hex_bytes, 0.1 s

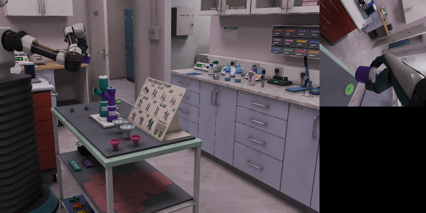R -528 236 2280, 34 91 22, -52 -1 86, 49, tips 14 14 125, 23 77 125, 6 79 125, -10 43 56, -22 42 51. Base. Camera 613, 0 26 97, 100 0 0

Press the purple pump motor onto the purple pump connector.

7FC7F6802800800800A2E8008008008008008008008008008008008008008008007C277F7AF
